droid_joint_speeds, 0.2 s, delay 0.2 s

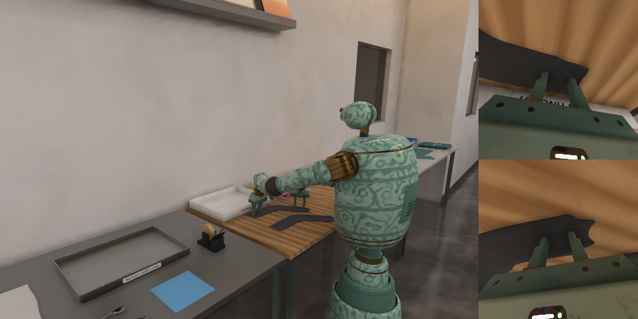R joints 46 20 -50 92 88 -129 -26, 474 -124 15, 0 0 -100, -85 -52 0, 39. L joints 72 13 -76 57 84 -89 69, 613 117 16, 17 0 -98, 1 100 0, 39. Torso joints 324. Base. Camera -474 1359 706, 68 -70 -22, -71 -70 -1

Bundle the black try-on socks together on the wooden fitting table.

[0.00, -0.02, 0.00, -0.03, -0.03, 0.03, -0.03, 0.70, 0.00, -0.01, 0.00, -0.01, -0.01, 0.02, 0.00, 0.70, -0.001, 0.000, 0.000, 0.00]
